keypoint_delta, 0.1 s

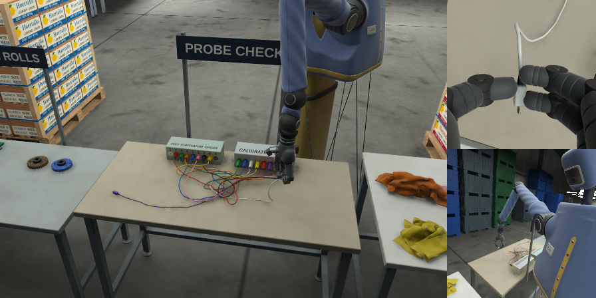R 242 959 1281, -1 100 0, -19 0 98, 3, tips 0 -16 159, 15 7 161, -15 13 160. Base. Camera 1123, 0 54 84, 100 0 0

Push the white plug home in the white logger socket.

R499500500500499505502499497t500520486i500482488m500483491 B467491513
